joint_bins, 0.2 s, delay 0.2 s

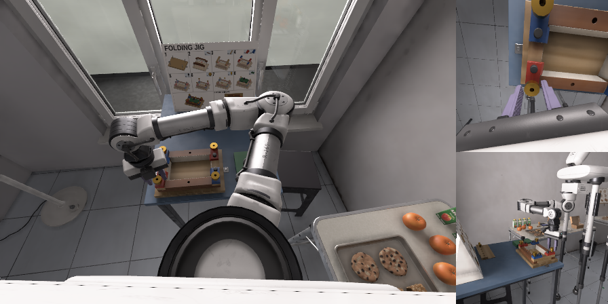R joints 23 88 -92 131 -92 89 -98, 505 249 94, -1 1 -100, 43 -90 -1, 37. Torso joints 632. Base. Head 1 55. Camera 242 2 633, 58 1 -82, 2 -100 0

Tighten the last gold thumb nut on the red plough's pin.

128 130 127 128 128 126 39 86 128 128 128 128 128 128
